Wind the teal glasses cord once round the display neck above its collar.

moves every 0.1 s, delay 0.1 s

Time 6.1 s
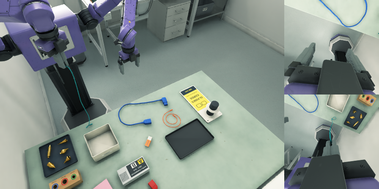C552 R421614378500600500456500410005e340574395 L482672432500600500421500439094e477595513

R492449508500485500500
R493462507500488500500
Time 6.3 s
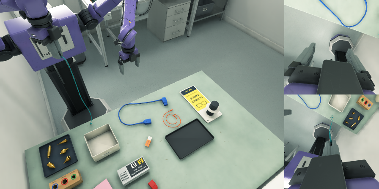C552 R420604379500600500466500406005e341573397 L482672432500600500421500439094e477595513

R495472505500491501500
R497484503
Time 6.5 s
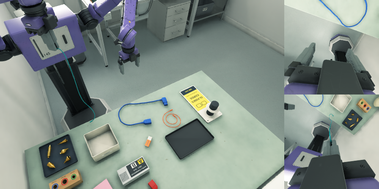C552 R418595381500600500474500403005e343573400 L482672432500600500421500439094e477595513

R499492501
R499498500500499500500
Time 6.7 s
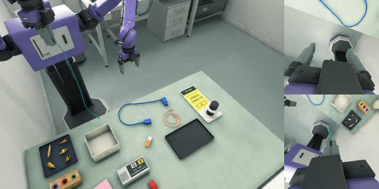C552 R418593381500600500477500403005e344573401 L482672432500600500421500439094e477595513

hold
hold
